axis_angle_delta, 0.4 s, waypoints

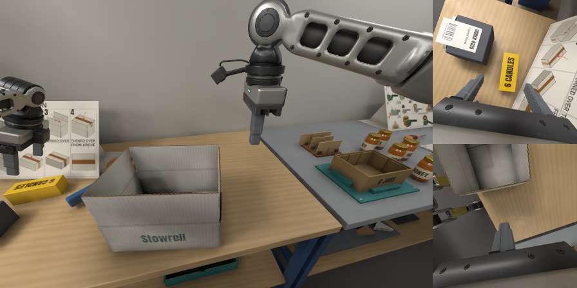R 446 -91 255, 0 0 -100, 100 4 0, 0. L 507 557 150, -11 40 -91, 97 25 0, 86. Base. Camera 129 -1 423, 87 -1 -50, -1 -100 0

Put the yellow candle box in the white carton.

right position: 0.2 0.0 -0.1; rotation: 0.01 0.98 -0.20 0.1; gripper: 0.0
left position: 0.2 0.1 0.0; rotation: -0.01 1.00 -0.05 0.1
base: 1.2 0.0 0.0
